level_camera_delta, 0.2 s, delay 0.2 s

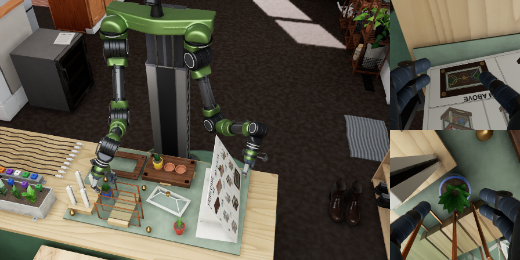R -425 1373 1041, 0 100 0, 66 0 75, 63, tips 0 -41 145, 12 39 147, -12 39 147. L 283 1353 1128, 1 100 1, -44 1 -90, 63, tips 0 41 145, 12 -39 147, -12 -40 147. Base. Camera 2301, 1 69 72, 100 -1 0

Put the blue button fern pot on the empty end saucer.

R497504501500501500501t500501500i500500500m500500500 L500500500500500500499t500500500i500500500m500500500
